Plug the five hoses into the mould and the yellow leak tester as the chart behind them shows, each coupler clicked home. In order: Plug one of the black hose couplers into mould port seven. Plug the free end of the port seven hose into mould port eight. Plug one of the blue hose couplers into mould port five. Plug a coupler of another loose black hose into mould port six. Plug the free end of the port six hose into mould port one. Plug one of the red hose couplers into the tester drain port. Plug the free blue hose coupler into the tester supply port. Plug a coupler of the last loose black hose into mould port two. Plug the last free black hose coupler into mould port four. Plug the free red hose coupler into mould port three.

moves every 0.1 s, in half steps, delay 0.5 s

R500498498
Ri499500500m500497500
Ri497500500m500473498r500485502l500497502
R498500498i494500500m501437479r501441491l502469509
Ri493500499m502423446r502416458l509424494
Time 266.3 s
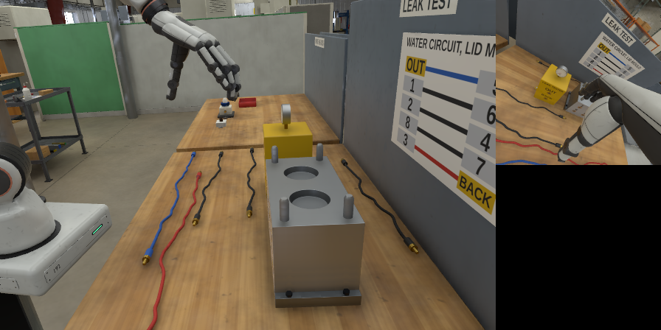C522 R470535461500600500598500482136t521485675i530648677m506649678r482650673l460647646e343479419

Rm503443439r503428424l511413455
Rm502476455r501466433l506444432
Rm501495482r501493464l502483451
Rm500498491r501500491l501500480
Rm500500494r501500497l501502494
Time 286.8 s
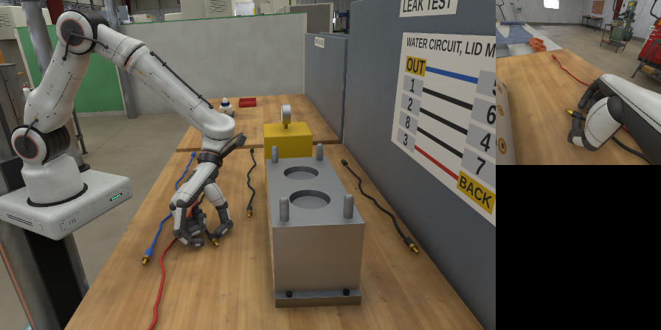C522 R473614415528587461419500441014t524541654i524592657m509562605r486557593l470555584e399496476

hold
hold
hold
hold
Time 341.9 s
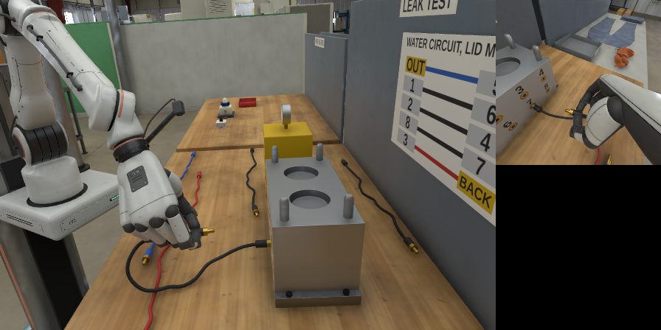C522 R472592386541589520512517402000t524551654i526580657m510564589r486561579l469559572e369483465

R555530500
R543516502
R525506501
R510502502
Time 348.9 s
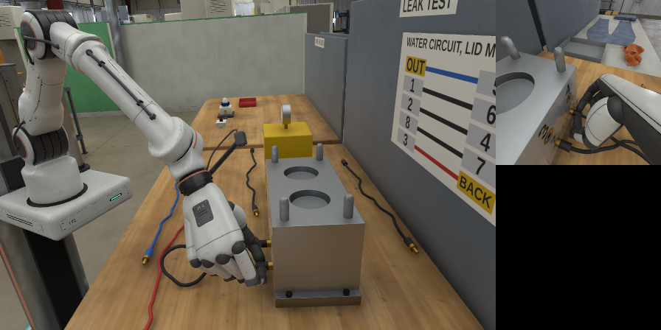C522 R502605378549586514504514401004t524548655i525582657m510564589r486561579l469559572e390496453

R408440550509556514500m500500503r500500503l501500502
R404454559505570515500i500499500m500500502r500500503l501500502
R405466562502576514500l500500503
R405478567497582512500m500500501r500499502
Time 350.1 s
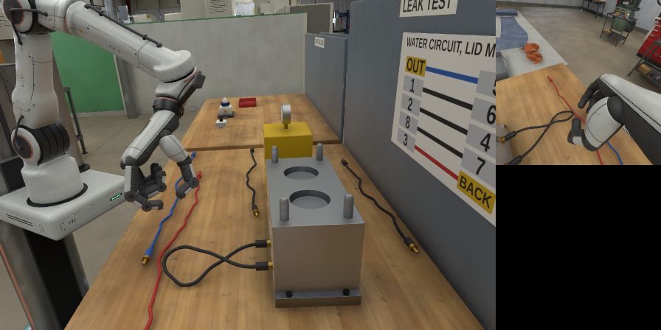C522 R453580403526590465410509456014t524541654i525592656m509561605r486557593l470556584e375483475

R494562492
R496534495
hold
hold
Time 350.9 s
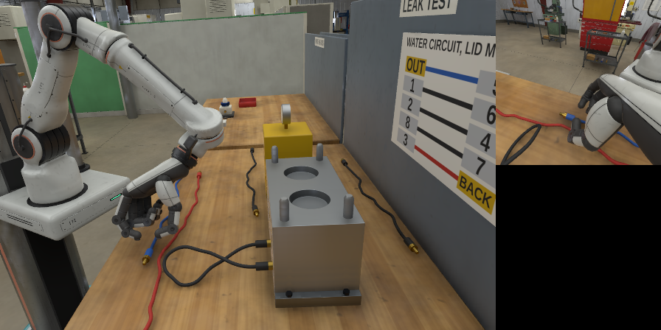C522 R439607409499587451400500501014t524541654i525592656m509561605r486557594l470556584e393493469

R484524481
R490520483
R490514489
R488508497
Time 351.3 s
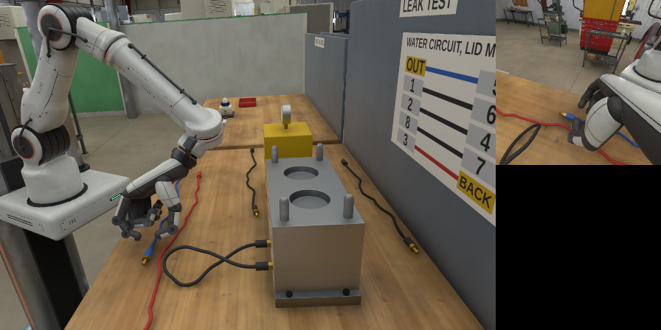C522 R439607409500588452400500500014t524541654i525592656m509561605r486557594l470556584e393493469

R485502501
R483498501
R482498500
R484498499
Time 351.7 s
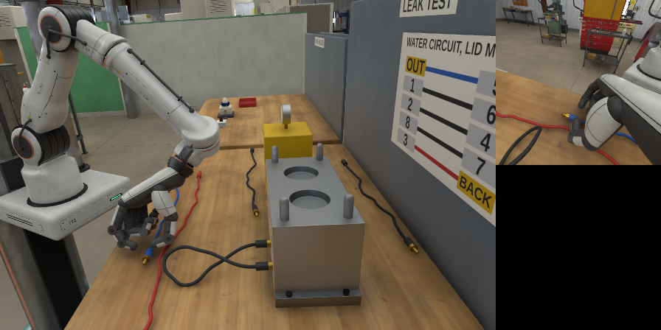C522 R437612405499588452400500500014t524541654i525592656m509561605r486557594l470556584e394494467

R488504499
R494508501
R496510502
R498508501
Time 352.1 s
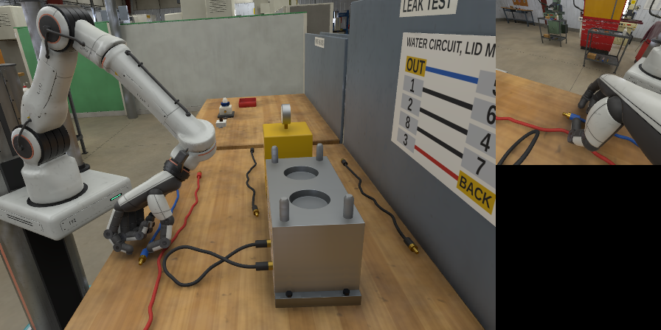C522 R434613405500588452400500500014t524541654i525592656m509561605r486557594l470556584e392493467

hold
hold
hold
R497502499500500500500
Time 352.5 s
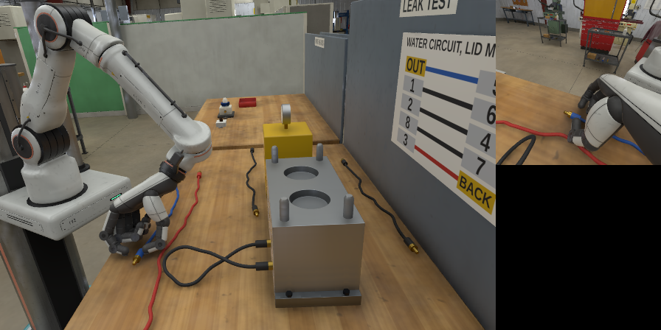C522 R432614405500588452400500500014t524541654i525592656m509561605r486557594l470556584e392493467

Rt499503500i500496500
Rt499504500i500495500
hold
Rt500504500i501495500
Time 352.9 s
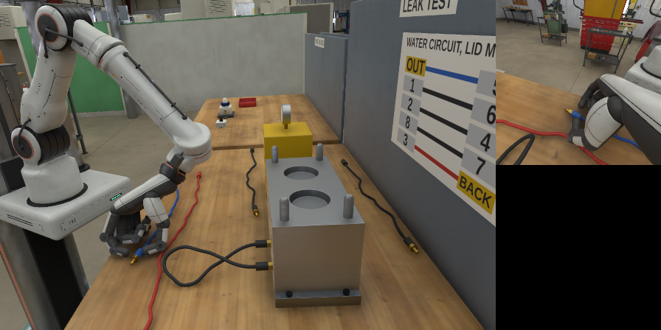C522 R432615405500588452400500500014t525541654i525592656m509561605r486557594l470556584e392493467

Ri501495500
hold
Rt499504500i500495500
Rt499504500i500495500
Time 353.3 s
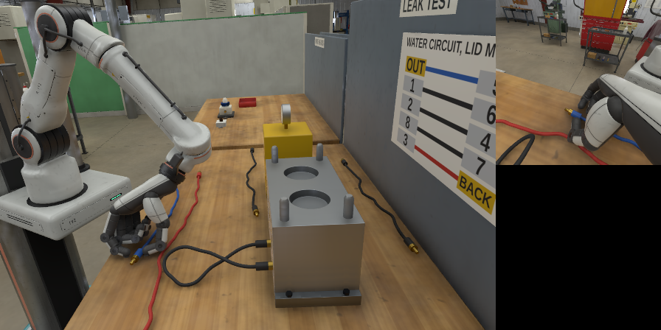C522 R432615405500588452400501500011t525543655i525589656m509561605r486557594l470556584e392493467

Rt499505500i500495500
Rt499505500i500495500
Rt500508496i501492496m500501500r500500499l500500499
Rt502520490i504481489m500500496r500500496l500500497
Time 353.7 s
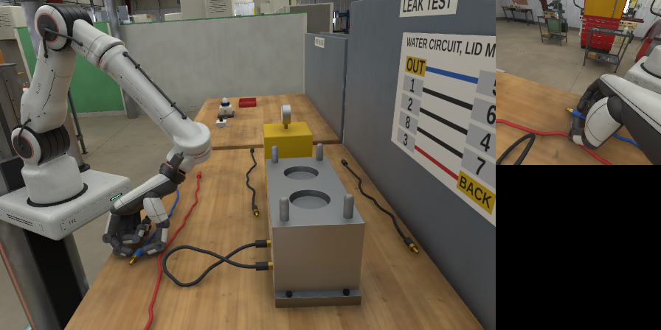C522 R432615405501588452400501500007t525544655i526584657m509561605r486557594l470556584e392493467

Rt504531482i507472480m500500495l501500496
Rt504531483i507471480m500500495r500500496l501501496
Rt504531483m500500495r500500496l501501496
R496500502m500500496r500500496
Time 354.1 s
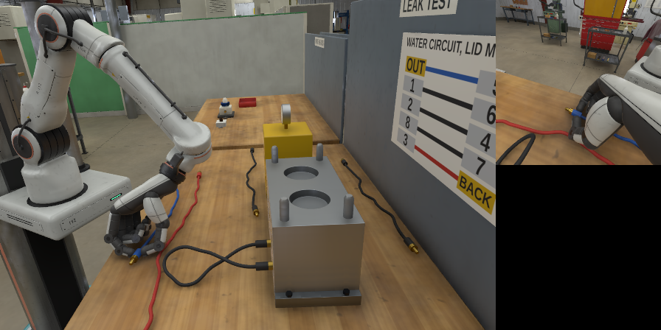C522 R432614405500588452400501500003t525547656i526580658m509561605r486557594l470556584e392493467

Rm500500496r500501496l500501497
Ri507471480m500500496r500501496l500501497
hold
R498496501t504529484i506473481m500500496r500501496l500501497
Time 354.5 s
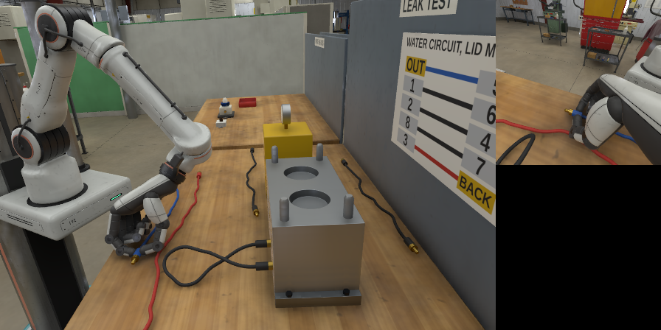C522 R432615405500588452400501500000t525549654i526578656m509562599r486557589l470556580e392493467

R499478503t504527486i506475483m500501497l500501497
R502456504500498500500t503525488i505477485m500501497r499501497
R504440503502494499500t504523488i505478486m500502498r499502498l500501498
R507440506502488499500t503521490i504480488m500502498
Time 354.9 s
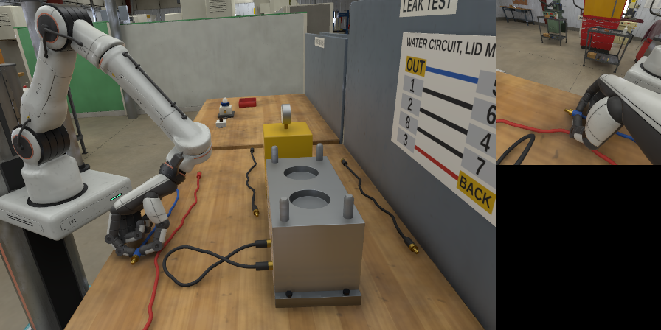C522 R432615405500588452400500500000t524550654i526578657m509562594r486558584l470558576e392493467

R517454512504474498500r500502499
R525470519505462497500
R528480522505460497500
R530482521504460498500
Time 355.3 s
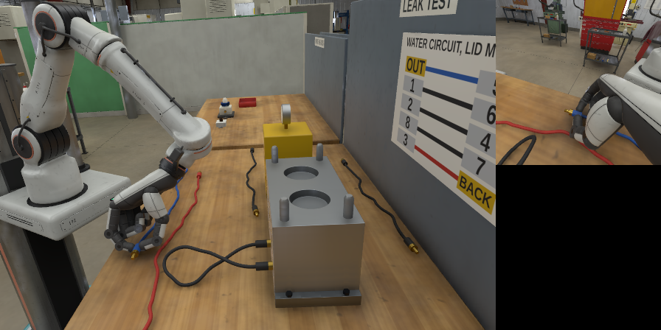C522 R433608406501588452400501499000t523550654i526578657m509563590r486559580l469559573e388490469

R531484519504462498500
R531486519505462497500
R531490519505462497500
R531490519505462496500t504520490i503481488
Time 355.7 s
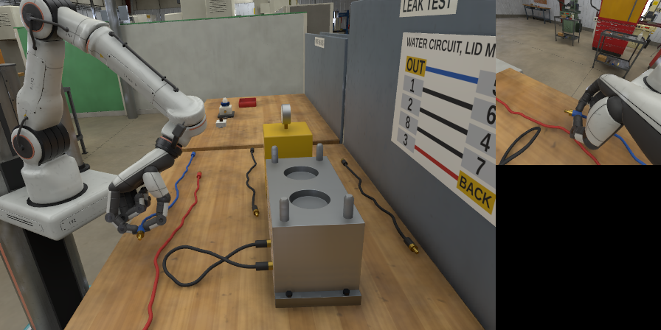C522 R437600408510589456402502481000t523549654i527578657m509564589r486561579l469560572e381486473

R534492521505460496500
R534494521505462497500
R536496521505462497500t504520491
R536496521505460496500
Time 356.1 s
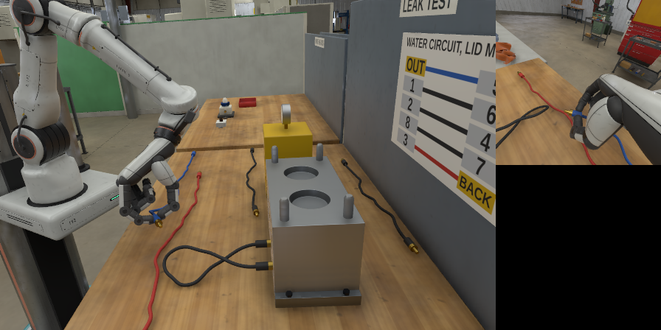C522 R446597414525591466413505450000t523549654i527578657m509564589r486561579l469560572e372482478

R536496521505460496500
R538498520505460496500
R539500517503462496500
R543500517502462495500
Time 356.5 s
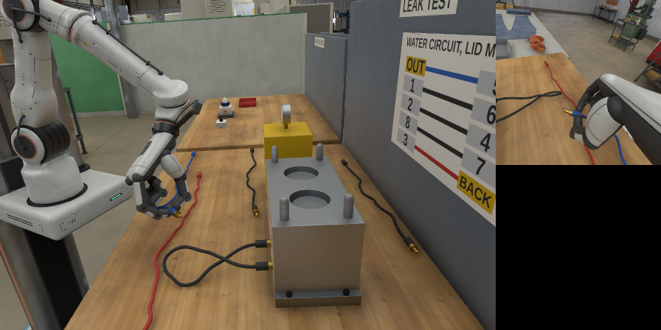C522 R453596418534591476429508430001t523549654i527578657m509564589r486561579l469560572e368480479

R543502517502462495500
R549508519502460495500
R557512517502460495500
R564520514500464496500
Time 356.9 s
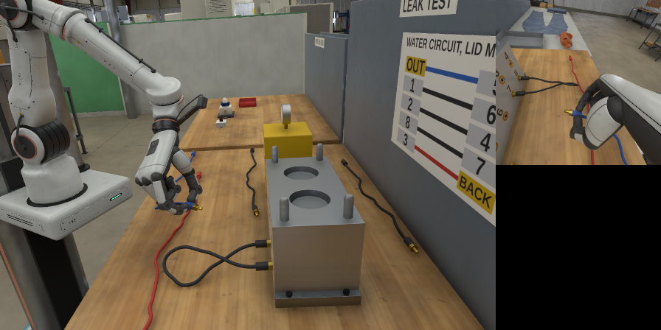C522 R463596424541591492457512410001t523549654i527578657m509564589r486561579l469560572e363479480

R568530508501480497500
R563534501501494497500
R552524498
R534510497
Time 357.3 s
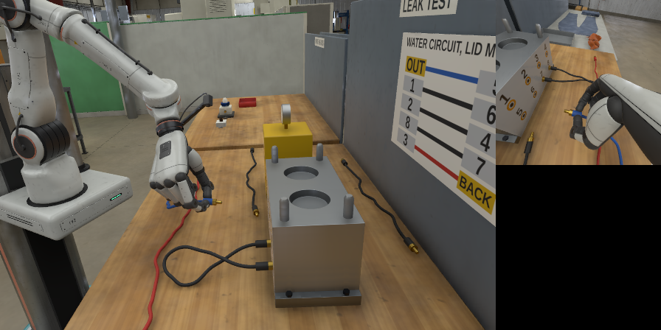C522 R474597429544590506486514402001t523549654i527578657m509564589r486561579l469560572e364480480

R514500498
Ri503481489
R497498499t504515493i502485492r499501499
Rt503511496i501489495m500500499r499501498l500501499
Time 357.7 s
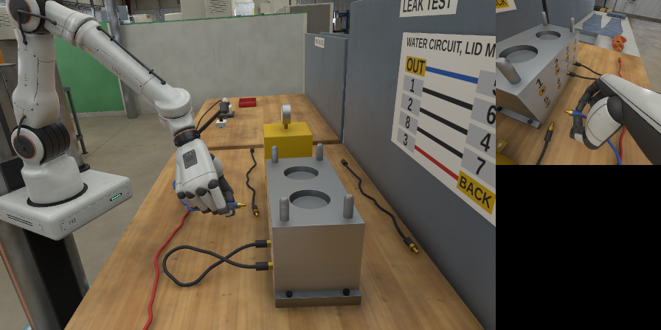C522 R489604431543589513500514401001t523549654i527578657m509564589r486561579l469560572e377484477

R500498500500502500500t503510496i502491495r499501499
R505498497500506500500l501500500
R510498498501508497500m500500501l501499501
R513500499501510497500
